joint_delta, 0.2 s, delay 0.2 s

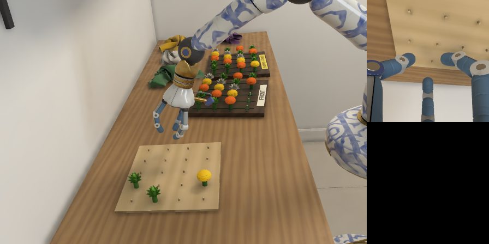R joints -12 43 -21 86 29 37 -90, 674 1 101, 34 5 -94, 33 93 17, 43, tips 0 -29 147, 26 15 146, -25 15 147. Torso joints 511. Base. Camera 469 1045 663, 14 -88 -45, -99 -10 -11

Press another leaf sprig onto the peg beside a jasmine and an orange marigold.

R425589486348476538625500t500500500i500500500m500500500 B500500500
